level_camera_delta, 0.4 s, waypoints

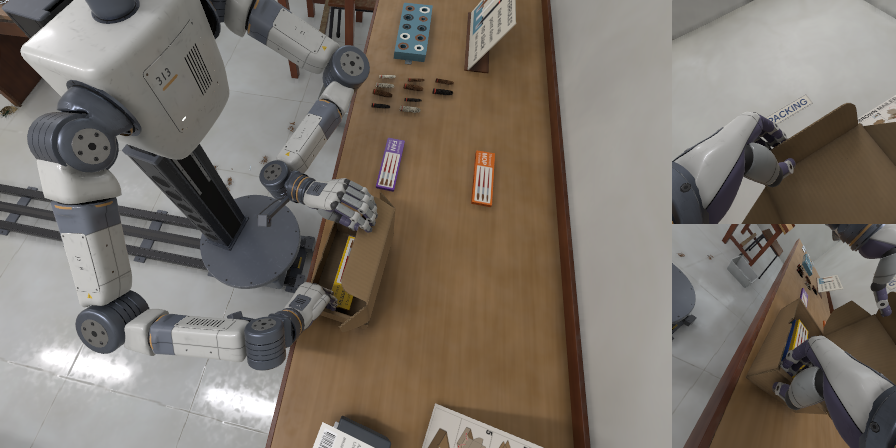R -68 817 165, 28 96 -3, 33 -7 94, 4, tips 16 35 123, 23 53 125, 5 54 125, -12 55 120, -27 55 109. L 36 630 288, 79 40 -46, -34 92 20, 17, tips 15 -33 123, 21 -66 125, 4 -65 125, -13 -63 122, -28 -65 109. Base. Camera 1676, -3 90 42, 100 3 0

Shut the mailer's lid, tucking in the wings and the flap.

R500505499500500500496t507531485i497482491m500493497r501495498l500501499 L479480505509500515511t500507501i500498500m500496500r500495500l500495500 B500500500
